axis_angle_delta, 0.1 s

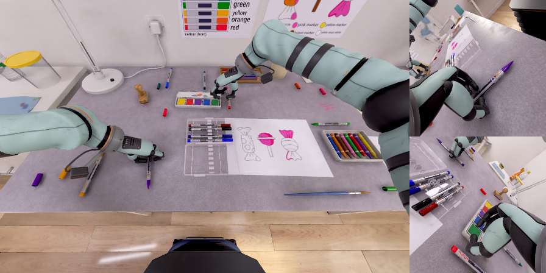R 673 -66 46, 0 0 -100, 0 100 0, 10, tips 14 23 91, 14 56 92, 5 36 63. L 455 163 -3, 0 0 -100, -17 99 0, 10, tips 14 -24 91, 15 -55 91, 6 -37 62. Base. Head 0 33. Camera 290 0 385, 55 0 -84, 0 -100 0

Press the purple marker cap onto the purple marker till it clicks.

right position: 0.0 0.0 0.0; gripper: 1.0; thumb: 0.0 0.0 0.0; index: 0.0 0.0 0.0; middle: 0.0 0.0 0.0
left position: 0.0 0.0 -0.1; rotation: 0.92 0.38 -0.07 0.1; gripper: 0.3; thumb: 0.1 -0.4 0.0; index: 0.1 0.5 0.1; middle: 0.0 0.0 0.0
base: 0.0 0.0 0.0
